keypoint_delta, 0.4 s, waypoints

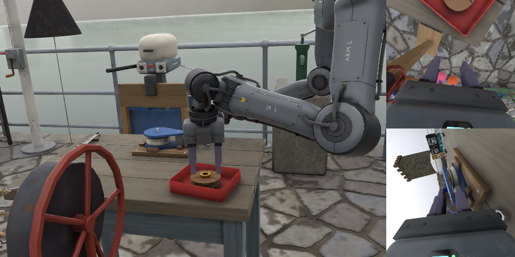R -39 430 1371, -97 20 -17, 20 98 1, 26. L 10 375 849, 0 100 0, 100 0 -5, 50. Base. Camera 507, -2 30 95, 100 6 0

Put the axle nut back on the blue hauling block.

R505466472508569553537567539 L500500500 B500500500
